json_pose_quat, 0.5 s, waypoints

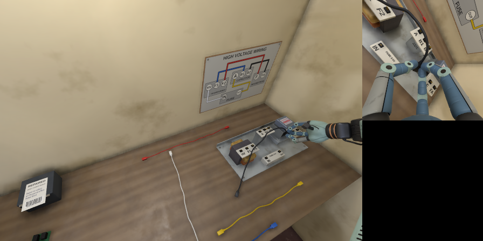R 600 -265 163, 56 44 -70, 77 -58 25, 4, tips 0 -20 145, 4 2 146, -5 2 147. Base. Head 3 44. Camera 54 214 744, 72 4 -70, 5 -100 0
{"arm": {"position": [0.600, -0.265, 0.163], "rotation": [0.059, -0.802, -0.453, -0.384], "gripper": 0.004, "thumb": [0.000, -0.020, 0.145], "index": [0.004, 0.002, 0.146], "middle": [-0.005, 0.002, 0.147]}, "base": [0.000, 0.000, 0.000], "head": [0.053, 0.769]}

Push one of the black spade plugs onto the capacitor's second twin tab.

{"arm": {"position": [0.636, -0.238, 0.183], "rotation": [0.087, -0.819, -0.302, -0.480], "gripper": 0.053, "thumb": [0.000, 0.016, 0.120], "index": [-0.037, -0.022, 0.093], "middle": [0.038, -0.022, 0.091]}, "head": [0.055, 0.771]}
